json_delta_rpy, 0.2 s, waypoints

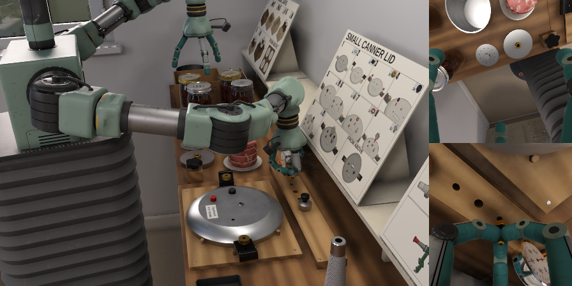R 617 -168 45, 7 -1 -100, -1 100 -1, 2, tips 0 -8 132, 8 5 132, -8 5 132. L 460 162 298, 0 0 -100, 0 -100 0, 142, tips 0 82 147, 71 -41 147, -71 -41 147. Base. Camera 129 -1177 673, 24 87 -43, 96 -29 -5

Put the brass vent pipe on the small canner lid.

{"right": {"position": {"x": -52.6, "y": -20.7, "z": 33.5}, "rotation": {"roll": -1.2, "pitch": 1.7, "yaw": 39.7}, "grip": 0.00, "thumb": {"thumb_x": 0.0, "thumb_y": 5.7, "thumb_z": -4.0}, "index": {"index_x": -8.4, "index_y": -4.9, "index_z": -5.9}, "middle": {"middle_x": 8.4, "middle_y": -4.4, "middle_z": -6.6}}, "left": {"position": {"x": -0.1, "y": -0.5, "z": 0.1}, "rotation": {"roll": 0.0, "pitch": -0.1, "yaw": 0.0}}, "base": {"forward": -0.1, "left": 0.4, "turn_left": 0.0}}
